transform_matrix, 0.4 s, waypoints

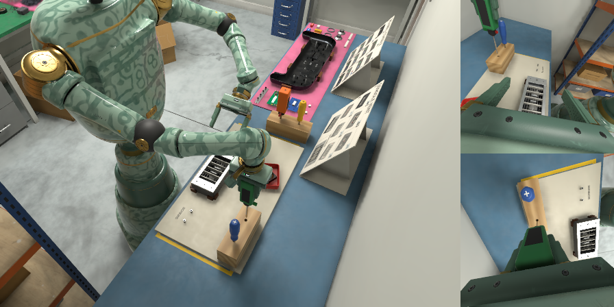R 599 -137 252, 0 1 -100, -100 1 0, 42. L 402 89 223, 0 -87 -50, -100 0 0, 104. Base. Camera 803 -659 1057, -30 59 -75, 89 46 1
right matrix: -0.006 -1.000 -0.004 0.599 -1.000 0.006 0.012 -0.137 -0.012 0.004 -1.000 0.252; gripper: 0.042
left matrix: -0.001 -1.000 0.005 0.402 -0.497 -0.003 -0.868 0.089 0.868 -0.003 -0.497 0.223; gripper: 0.104
base: 0.000 0.000 0.000

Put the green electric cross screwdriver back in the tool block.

right matrix: -0.006 -1.000 -0.004 0.599 -1.000 0.006 0.012 -0.137 -0.012 0.004 -1.000 0.243; gripper: 0.032
left matrix: -0.003 -1.000 0.006 0.402 -0.498 -0.004 -0.867 0.089 0.867 -0.006 -0.498 0.223
